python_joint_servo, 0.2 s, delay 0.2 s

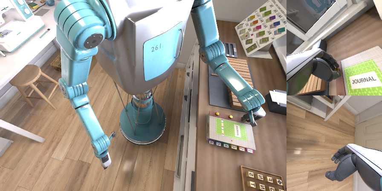R joints -22 18 7 79 2 -48 7, 144 -444 619, -51 -21 -84, 86 -24 -46, 40, tips 15 19 125, 21 74 125, 4 75 126. L joints 35 7 -30 65 -16 -83 81, 552 238 812, 0 0 -100, -57 -82 0, 11, tips 16 -35 124, 24 -60 125, 6 -61 125. Torso joints 382. Base. Camera 396 -347 1464, -41 37 -84, 67 74 0
right.servo_j([-0.392, 0.318, 0.121, 1.383, 0.029, -0.831, 0.118])
right.gripper.move(0.040)
right.move_thumb(0.015, 0.019, 0.125)
right.move_index(0.021, 0.074, 0.125)
right.move_middle(0.004, 0.075, 0.126)
left.servo_j([0.606, 0.123, -0.525, 1.143, -0.286, -1.447, 1.414])
left.gripper.move(0.011)
left.move_thumb(0.016, -0.035, 0.124)
left.move_index(0.024, -0.060, 0.125)
left.move_middle(0.006, -0.061, 0.125)
torso.move(0.382)
base.move(0.000, 0.000, 0.000)

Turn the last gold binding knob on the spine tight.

right.servo_j([-0.391, 0.318, 0.120, 1.383, 0.030, -0.832, 0.118])
right.gripper.move(0.041)
right.move_index(0.021, 0.074, 0.126)
left.servo_j([0.527, 0.413, -0.631, 1.375, 0.154, -1.046, 0.764])
left.gripper.move(0.000)
left.move_thumb(0.016, -0.044, 0.121)
left.move_index(0.023, -0.057, 0.124)
left.move_middle(0.006, -0.056, 0.123)
